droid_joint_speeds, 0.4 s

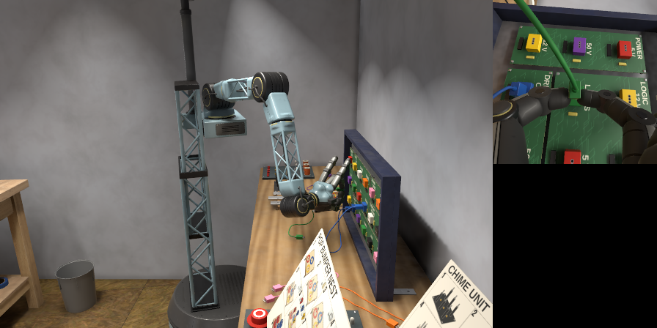R joints 72 77 -4 82 -100 -97 19, 482 -546 192, 87 49 -2, 1 3 100, 6, tips 0 -17 157, 30 126 156, 0 12 160, -30 123 159. Torso joints 749. Base. Camera -142 -1966 753, 16 95 -28, 98 -18 -5

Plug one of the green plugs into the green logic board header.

[0.04, 0.05, 0.12, 0.05, 0.21, 0.01, 0.00, 1.00, 0.000, 0.000, 0.000, 0.000, 0.000, 0.000, 0.000, 0.000, 0.000, 0.000, 0.000, 0.000, 0.000, 0.000, 0.000, 0.000]
